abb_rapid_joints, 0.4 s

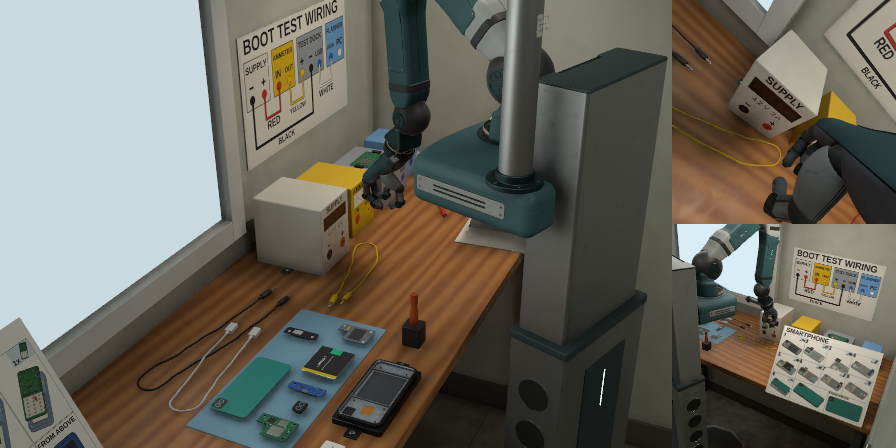R joints 4 44 142 -30 -14, 390 -15 952, -21 -13 -97, 97 13 -22, 8, tips 17 30 106, 18 63 107, 6 43 74. Torso joints 835. Base. Camera -763 1199 1755, 66 -61 -45, -69 -72 -4
MoveAbsJ [3.8,43.9,141.6,-30.3,-13.8], vmax, fine, tool0;
g_MoveTo 7.7;
Set_thumb [17.5,30.3,106.0];
Set_index [17.9,62.7,107.0];
Set_middle [6.2,43.2,73.5];
Set_torso [835.0];
Set_base [0.0,0.0,0.0];

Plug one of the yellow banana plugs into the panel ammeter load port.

MoveAbsJ [-12.5,55.9,142.1,-47.8,3.7], vmax, fine, tool0;
g_MoveTo 11.2;
Set_thumb [17.2,28.2,106.7];
Set_index [17.2,65.3,108.0];
Set_middle [6.1,43.3,74.7];
